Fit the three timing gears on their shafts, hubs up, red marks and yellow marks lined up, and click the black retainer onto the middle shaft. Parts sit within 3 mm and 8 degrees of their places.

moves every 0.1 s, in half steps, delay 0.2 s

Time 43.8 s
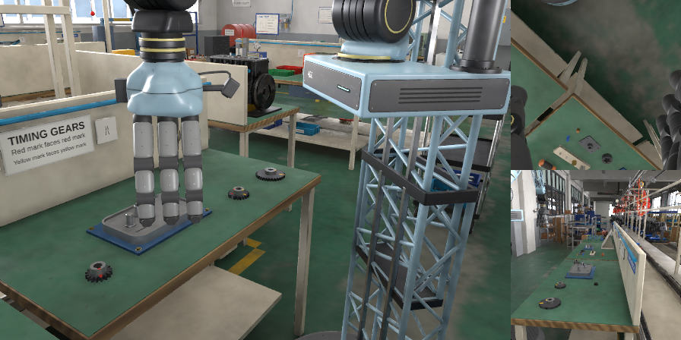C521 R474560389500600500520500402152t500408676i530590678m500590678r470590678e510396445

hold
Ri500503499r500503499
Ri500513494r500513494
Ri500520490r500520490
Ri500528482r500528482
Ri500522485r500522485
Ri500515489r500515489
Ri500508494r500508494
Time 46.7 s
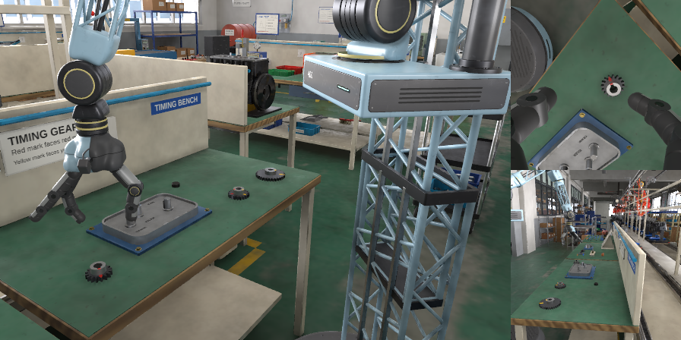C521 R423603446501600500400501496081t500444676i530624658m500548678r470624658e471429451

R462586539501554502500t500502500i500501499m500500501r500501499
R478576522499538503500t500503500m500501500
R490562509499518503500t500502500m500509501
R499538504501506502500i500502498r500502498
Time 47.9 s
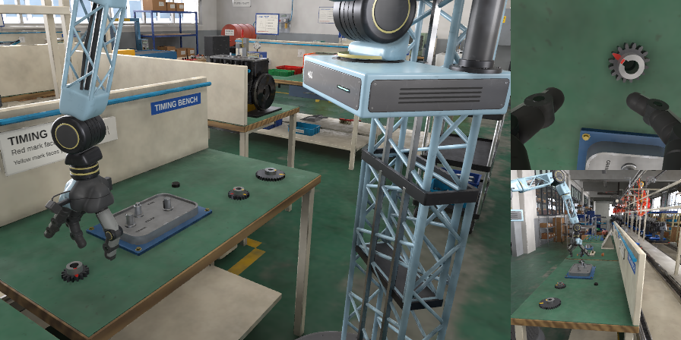C521 R411630459500600500412500548072t500451676i530623659m500546678r470623659e456454454

R448494502t500502500i500503497m500499500r500503497
R442508502t500502500i500503497m500497500r500503497
R454524502t500501500i500504496m500502500r500504496
R476530504
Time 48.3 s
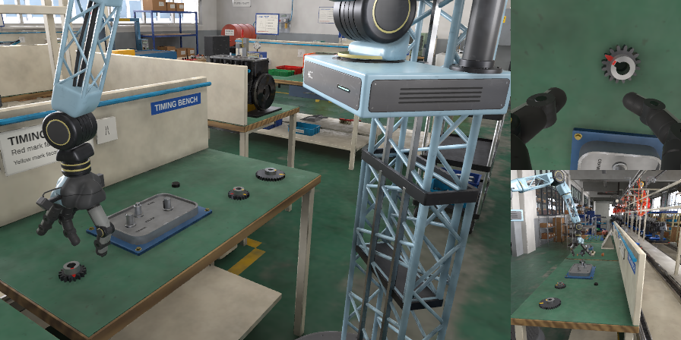C521 R405628459500600500412500548063t500455676i530621660m500541678r470621660e456455454

R492520502i500505496r500505496
hold
R500500500
Ri500501499r500501499
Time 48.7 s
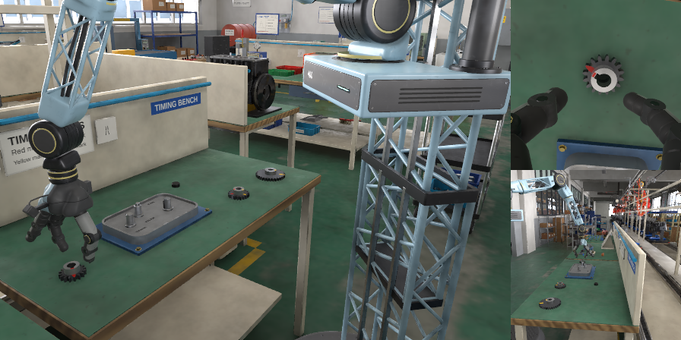C521 R399633460501600500412500548064t500455676i530622660m500543678r470622660e453462454

R497504499t500502500m500498500
R491518497t500506500m500495500
R484534497t500509500m500491500
R484540497t500511500m500489500e491542492
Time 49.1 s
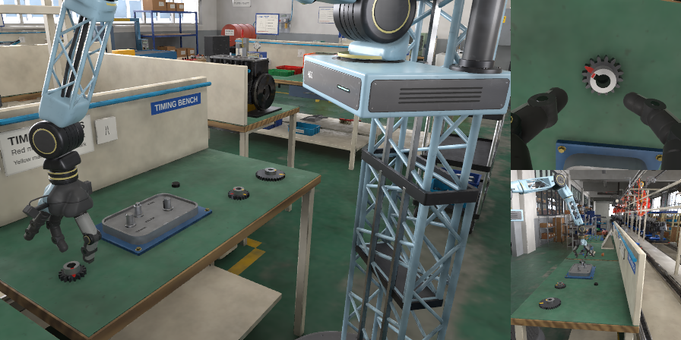C521 R398633459500600500412500548063t500456676i530625656m500542678r470625656e453463454

R487536498t500512500m500489500e493538492
R496524499t500512500m500489500
R500514500t500512500m500489500
R500506500t500503499i500499501m500496499r500499501
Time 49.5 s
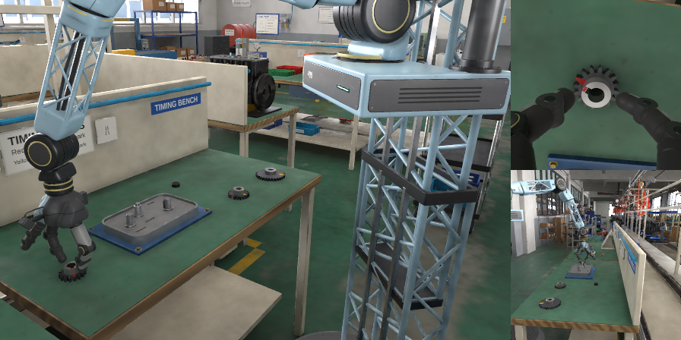C521 R395640459500600500412500548043t500465676i530625656m500532678r470625656e451470453

Rt500509497i500495504m500487496r500495504
Rt500516494i500493506m500475490r500493506
Rt500520492i500493506m500470487r500493506
Ri500492506m500471488r500492506
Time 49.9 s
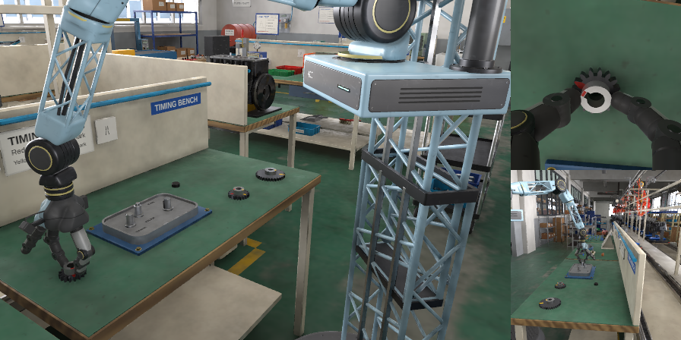C521 R395642459500600500412500548032t500471676i530624657m500526678r470624658e451472453

Rt500521493i500492506m500470488r500492506
Ri500492506r500492506
Ri500492505r500492505
Ri500492505r500492505
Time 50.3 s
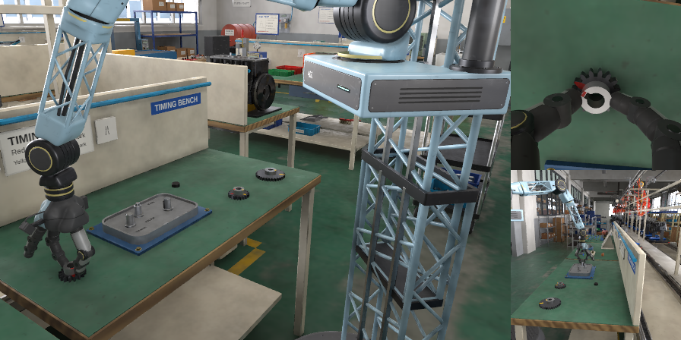C521 R395642459500600500412500548029t500473675i530614666m500525677r470613666e451472453

Ri500492505r500492505
R500496500i500492505r500492505
R500484500
R501468502500496500500
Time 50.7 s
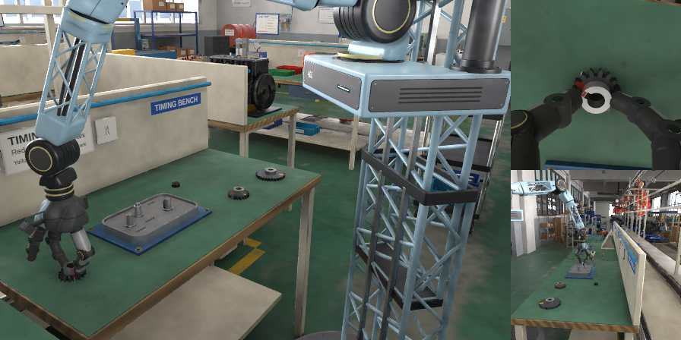C521 R395642459500600500412500548029t500473675i530604672m500525677r470604672e451472453

R501452504500480500500
R502444508500464500500
R504442511500448500500
R508446518500440500500
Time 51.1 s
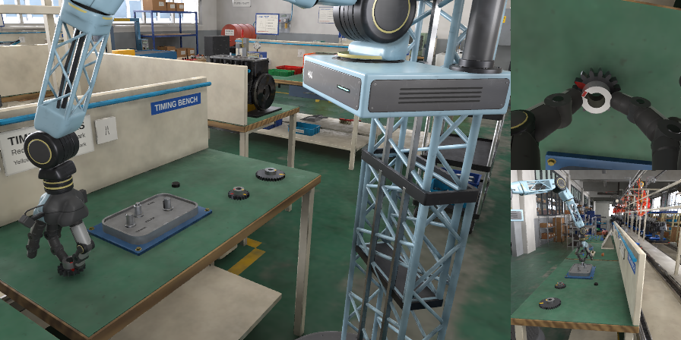C521 R395635459500600500408500539029t500473675i530600675m500526677r470600675e452464455

R510450526500436500500
R515456533499436498500
R516462537499434498500
R518468543502434499500
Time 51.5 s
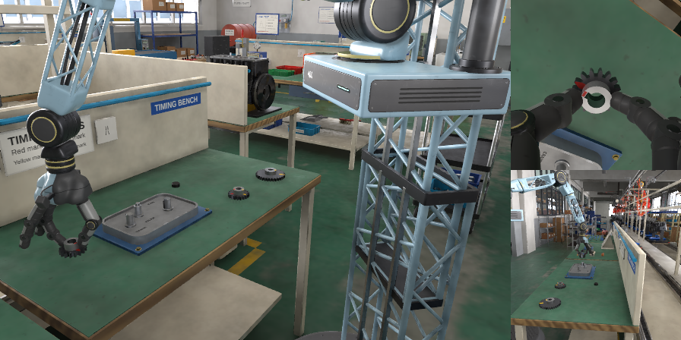C521 R397626462499600500400499503029t500473675i530599675m500526677r470599675e453455462

R519474546502436499500
R520480548500436500500
R522486550499436498500
R521488552499436498500
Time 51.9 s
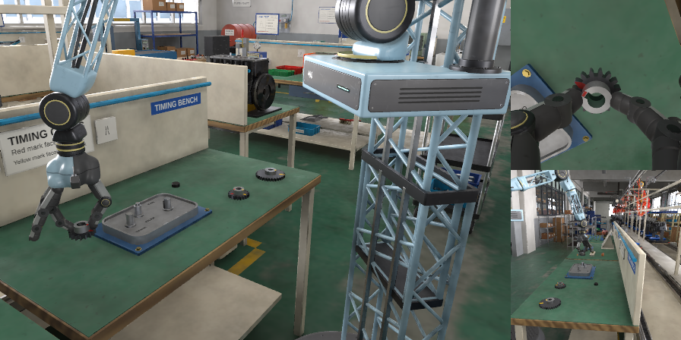C521 R400619471499600500410500457029t500473675i530599675m500526677r470599675e454447473

R521492552500436500500
R523498551500436500500
R523498551500436500500
R523498551500438500500
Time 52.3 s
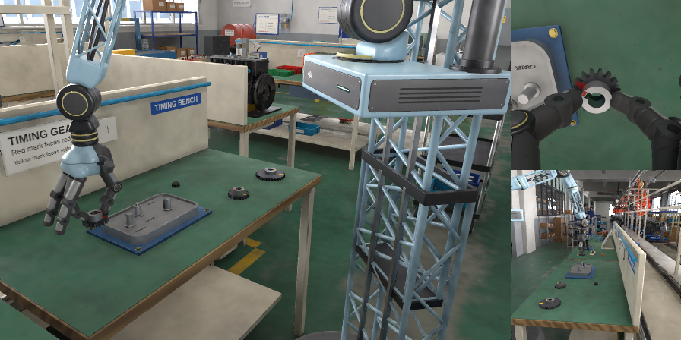C521 R405617481500600500439500421029t500473675i530599675m500526677r470599675e455444488

R521498552500438500500
R523500551500436500500
R523500551500436500500
R521500552500436500500
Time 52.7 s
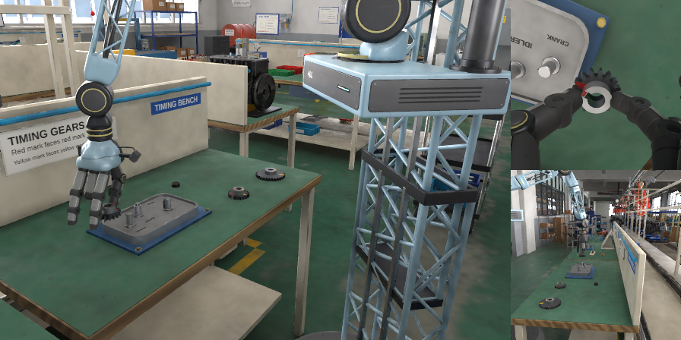C521 R410617492500600500480500402029t500473675i530599675m500526677r470599675e456442501

R523502551500440500500
R522506548500450500500
R516516537500468500500
R510522524502486499500
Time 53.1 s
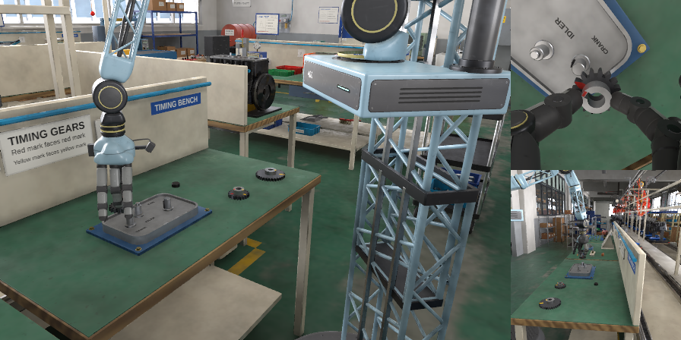C521 R415618504500600500531500405029t500473675i530599675m500526677r470599675e459443518

R506518511
R501506504500500500500
hold
hold
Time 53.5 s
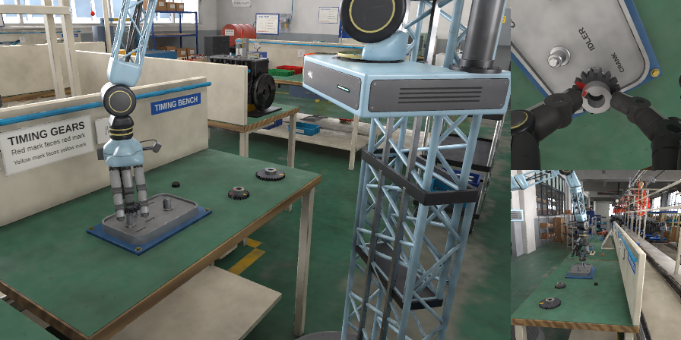C521 R417622508500600500541500409029t500473675i530599675m500526677r470599675e458445520

Rt500519493m500468487
R498500501500498500500
R497504503
R499508503500498500500
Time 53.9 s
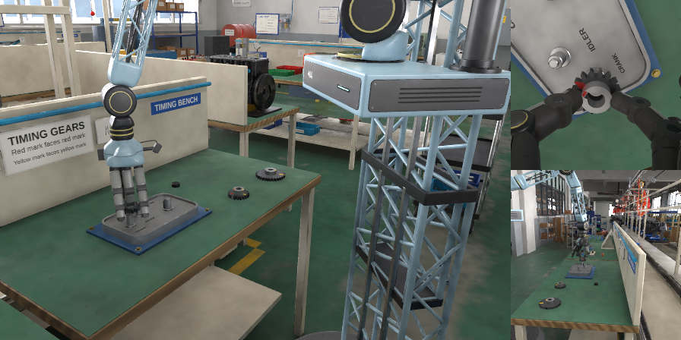C521 R417622508500600500540500409029t500473675i530599675m500526677r470599675e458446521

R500508500
R500508500
R500508500
R500510500
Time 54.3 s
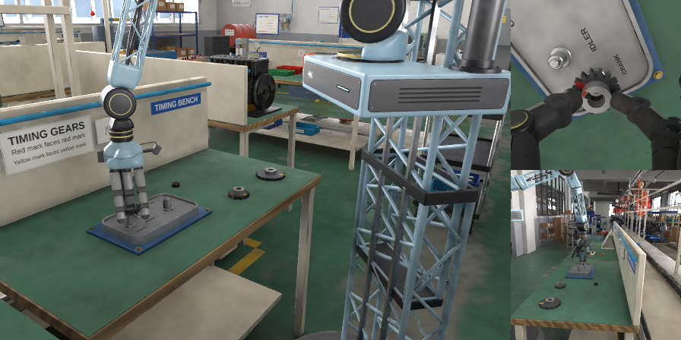C521 R416624509500600500542500409029t500473675i530599675m500526677r470599675e457447521

R500510500
R502510499
R502510499
R500510500
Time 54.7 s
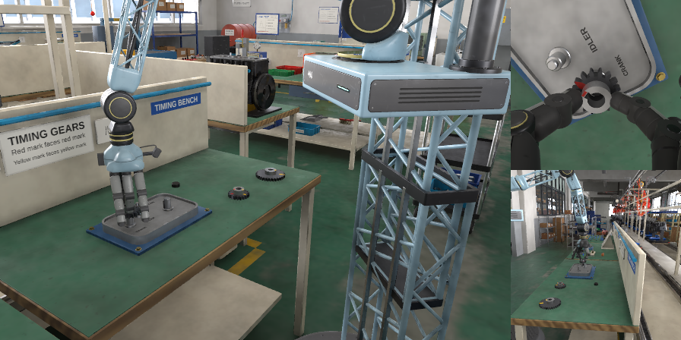C521 R416626509500600500542500409029t500473675i530599675m500526677r470599675e456449521

R500508500
R500508500
R500508500
R500510500
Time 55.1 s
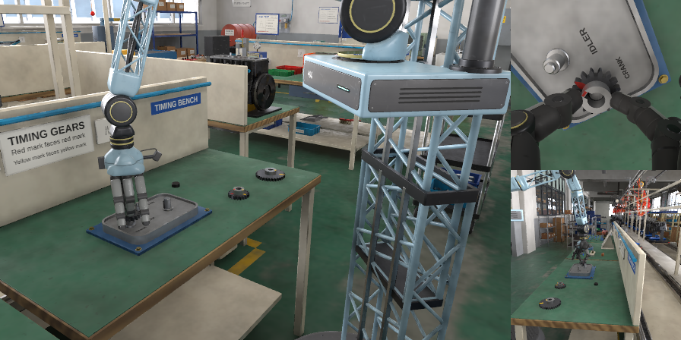C521 R416629509500600500542500409029t500473675i530599675m500526677r470599675e455451521

R500510500
R500510500
R500508500
R500508500
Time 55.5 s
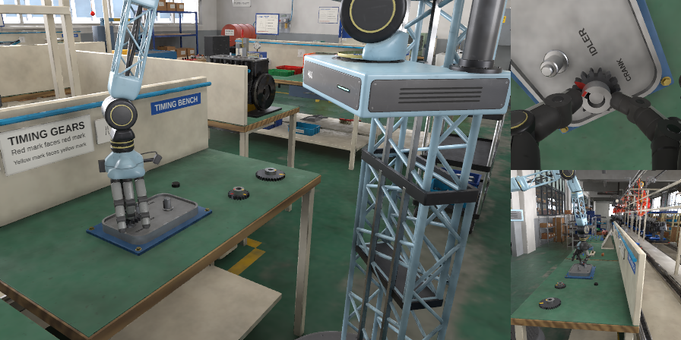C521 R416631509500600500542500409029t500473675i530599675m500526677r470599675e454454520

R500508500
hold
hold
R502498499t500518493m500470487
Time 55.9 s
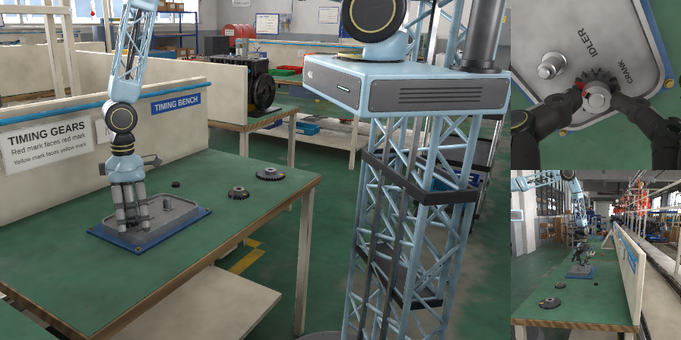C521 R416633509500600500542500409029t500473675i530599675m500526677r470599675e454455520

R502502499t500509497m500485495
Rt500499500m500499500
Rm500501500
R500500500
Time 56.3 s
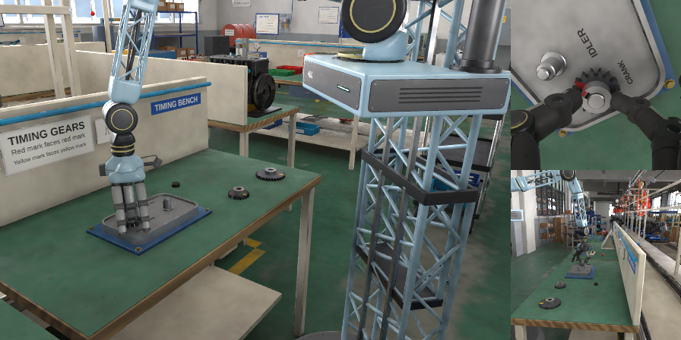C521 R416633509500600500542500409030t500473675i530599675m500526677r470599675e454455520

R500496500t500500499m500501500
R500490500t500499500m500501500
R500472500t500495500i500503498m500505500r500503498
R504454505t500490500i500514491m500509500r500514491
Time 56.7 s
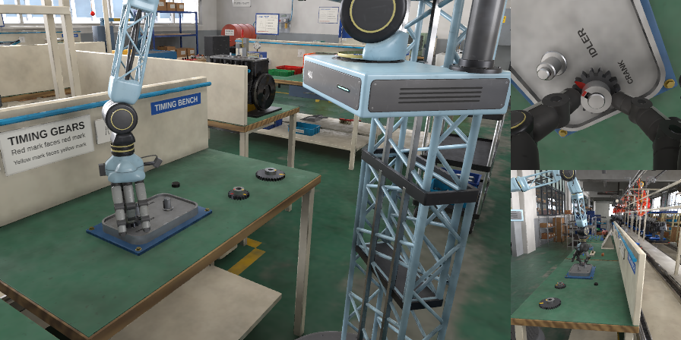C521 R416632509500600500542500409034t500471675i530599675m500528678r470599675e454454520

R523446526500506500500t500487500i500515491m500511500r500515491
R547454554500512500500t500487500i500516489m500512500r500516489
R568470581500520500500t500488500i500513490m500512500r500513490
R579484596500528500500t500490500i500506495r500506495
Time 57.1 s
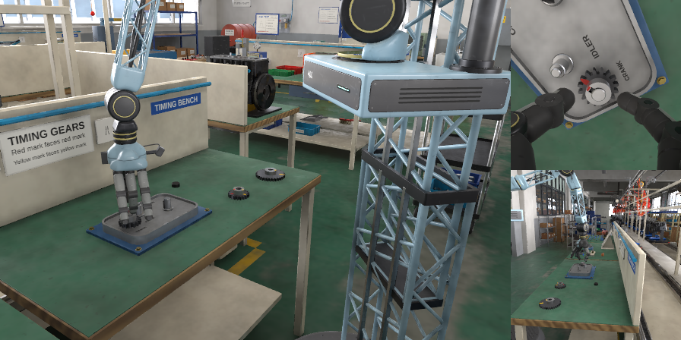C521 R419624512500600500539500408052t500462676i530613667m500537678r470613667e457448522

R586492605499532498500i500509492r500509492
R588496604499532498500i500508493r500508493
R588498604499532498500i500505496r500505496
R586500605500532500500i500505496r500505496
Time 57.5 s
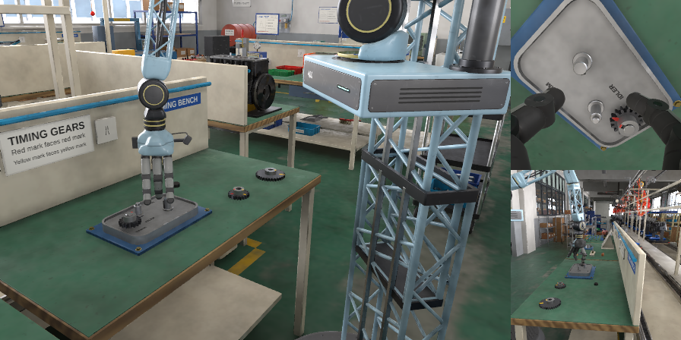C521 R436621532500600500521500402072t500451676i530620662m500547678r470620662e464440532

R586500605500532500500i500502498r500502498
R588500604500532500500i500501499r500501499
R588500604502532499500i500501499r500501499
R588500604501530497500i500502498r500502498
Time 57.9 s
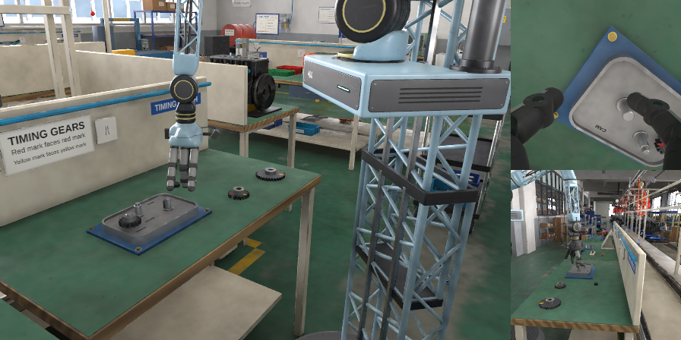C521 R454621553500600500498500400073t500450676i530624658m500547678r470624658e473438547

R586500605500530500500
R586500605500532500500
R588500604500532500500
R588498602500532500500
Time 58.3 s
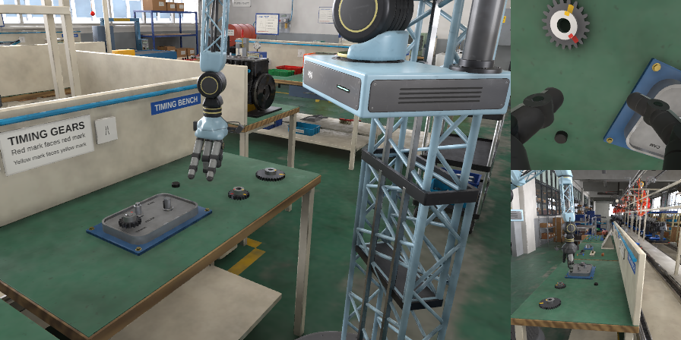C521 R472621574500600500475500403073t500450676i530623659m500547678r470623659e486437564

R588498604500532500500
R588500604500532500500
R586502603500532500500
R586504603502532499500e591512555
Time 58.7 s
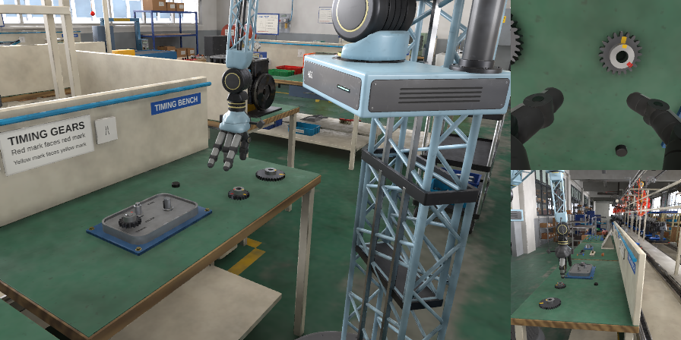C521 R490620596500600500454499411073t500450676i530623659m500547678r470623659e506437581

R588508604502532499500e587518550
R585516601500530500500e587526550
R577528591500528500500e576538547
R564540574500522500500e560548542
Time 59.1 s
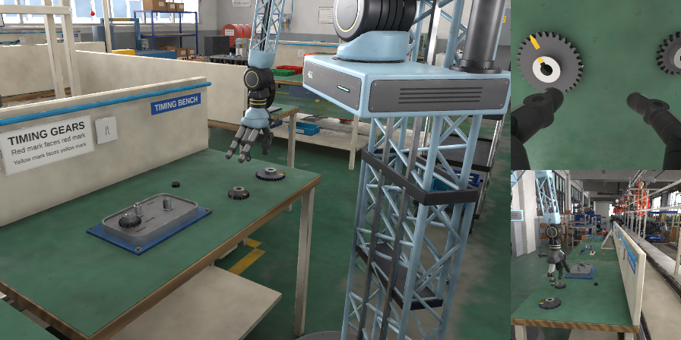C521 R508622617500600500435500424073t500450676i530623659m500547678r470623659e526440594

R537548545502514499500e529550531
R514548518e500546519
R501532502i500503497e486528509
R497512499e488510502
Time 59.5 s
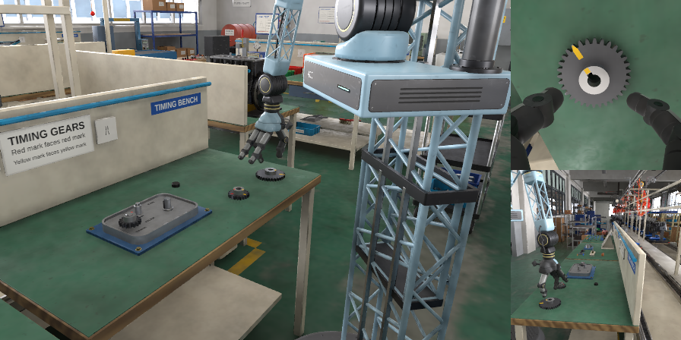C521 R519630630500600499425499434073t500450676i530623659m500547678r470623659e540449602

R500500500e493500498
hold
hold
hold
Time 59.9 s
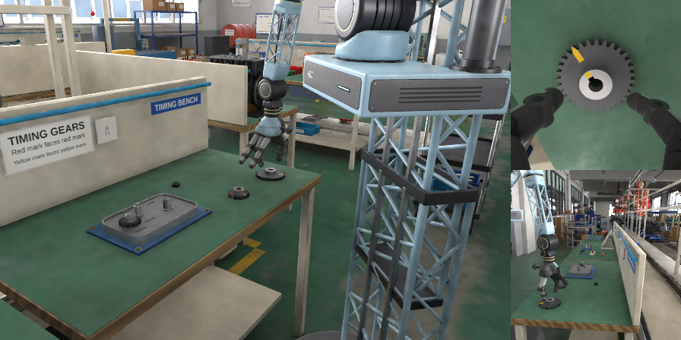C521 R520633630500600500425500434073t500450676i530622659m500547678r470623659e538453604

hold
R501516496t500504500i500502498m500497500r500502498
R503534495t500507500m500493500
R503542495t500510500m500490500
R501536497t500512500i500503497m500488500
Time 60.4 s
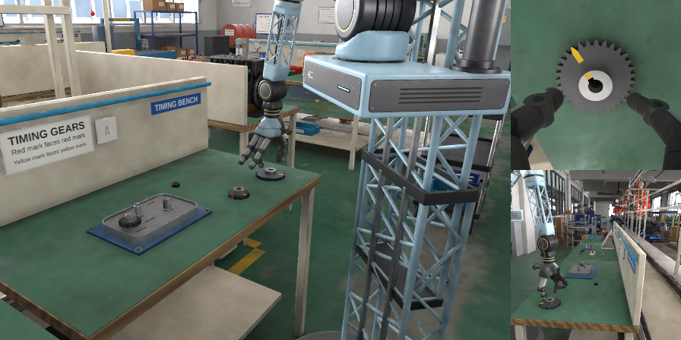C521 R520635629500600500425500434071t500451676i530622659m500546678r470622659e538454604

R499524498t500512500m500488500
R499514498t500512500m500488500
R500506500t500512500m500490500
Rt500501499i500503497m500498499
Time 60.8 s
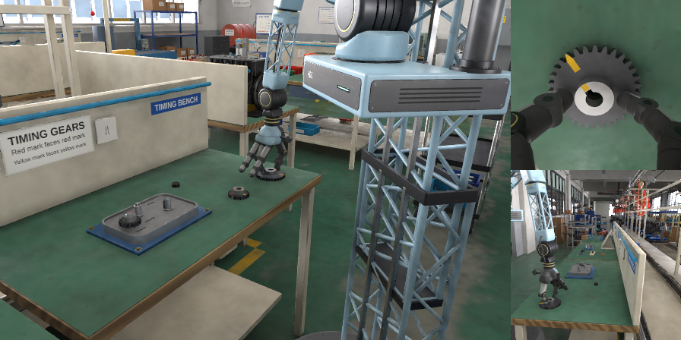C521 R520642629500600500425500434046t500463676i530621660m500533678r470622660e536460606

Rt500508497i500501499m500486495r500499500
Rt500516494i500497502m500474490r500496503
Rt500520494i500494505m500470489r500493506
Rt500521494i500493505m500469489r500494505
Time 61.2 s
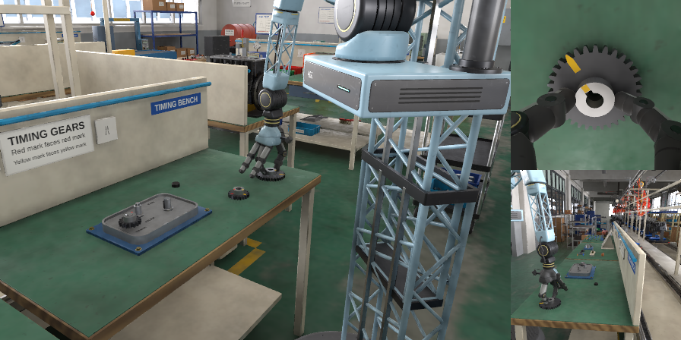C521 R520642629500600500425500434040t500466675i530619662m500529677r470618663e535461606

Rt500521494i500495504r500495503
Ri500496503r500496503
Ri500494504r500497502
Ri500497502
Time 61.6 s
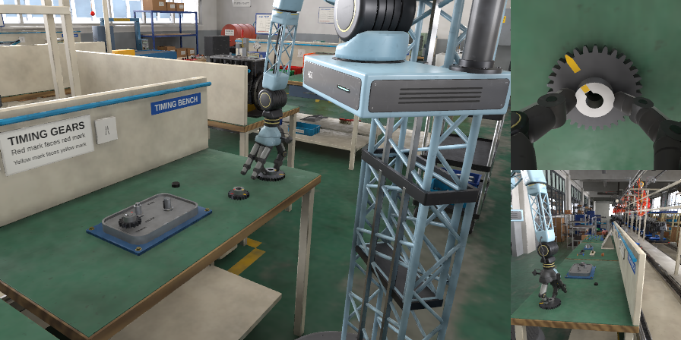C521 R520642629500600500425500434039t500466675i530611668m500528677r470609669e535461606

R500498500
R500486500i500499501
R499470498500504500500r500499501
R494444494500516500500
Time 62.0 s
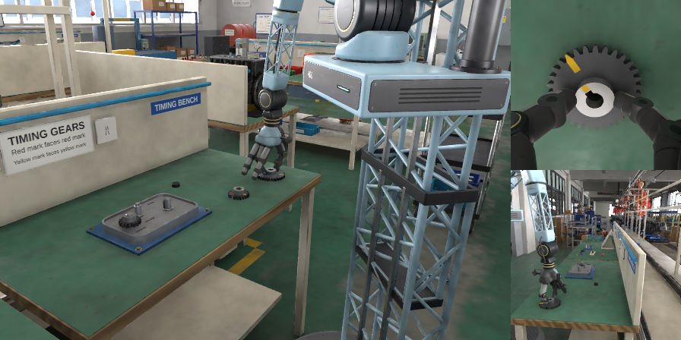C521 R520642629500600500425500434039t500466675i530608670m500528677r470608670e535461606

R486422482500532500500i500501500m500469487
R467406462500548500500
R449412441500558500500
R431432423500560500500
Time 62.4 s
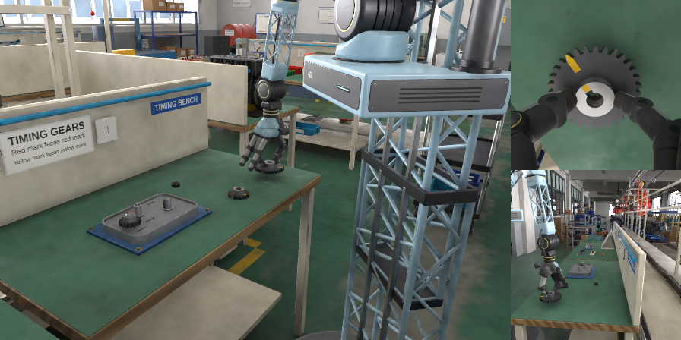C521 R518631627500600500416500446039t500467675i530607671m500529678r470606672e535452602

R424454415498562501500
R423472411497562499500
R423480409499562498500
R421488406500562500500
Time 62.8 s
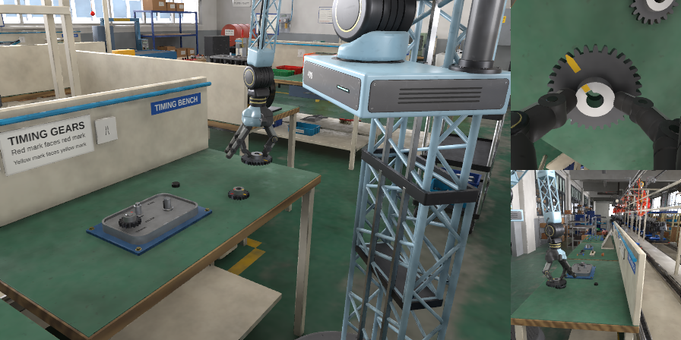C521 R504620611499600500401499488039t500467675i530607671m500529678r470606672e521438590

R419490406500562500500
R423494409498562501500
R421494410498562501500
R420494408498560501500
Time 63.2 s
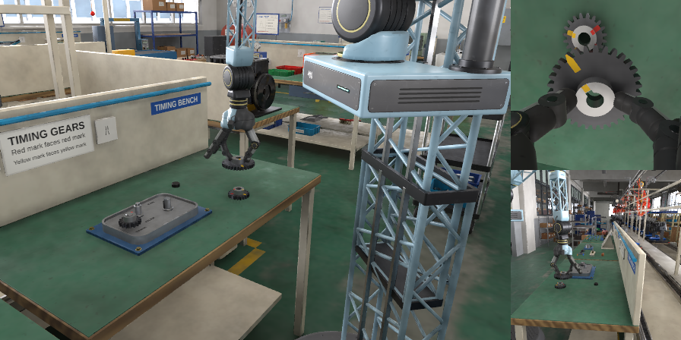C521 R485618590500600500407500538039t500467675i530607671m500529678r470606672e497435573

R420494408500560500500
R422494407500562500500
R423494409500562500500
R423494411500560500500
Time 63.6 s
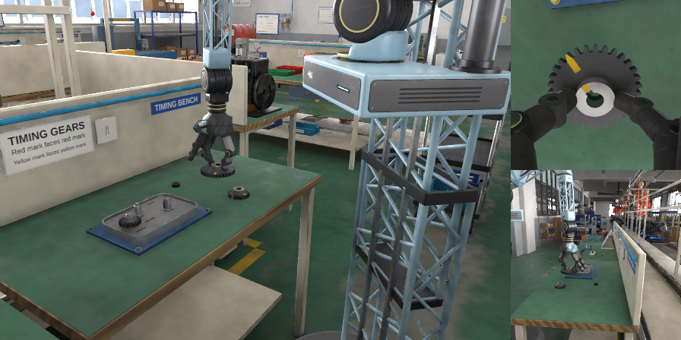C521 R471619574500600500429500570039t500467675i530607671m500529678r470606672e485435561

R423494411500558500500
R424494413500558500500
R426494414499556503500
R430496420501554502500e459512398
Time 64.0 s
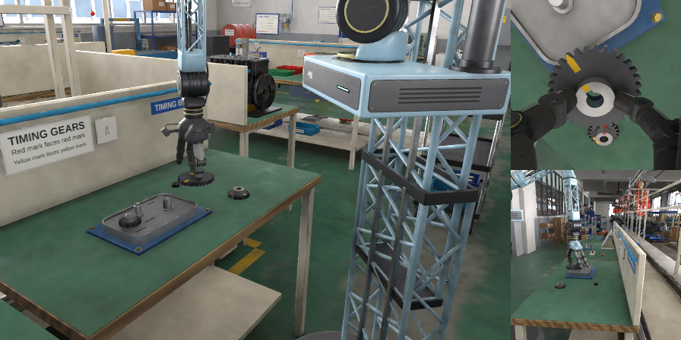C521 R455619556500600500466500594039t500467675i530607671m500529678r470606672e470436540

R436498424500552500500
R449508439500538500500
R466518460501520502500
R487516487
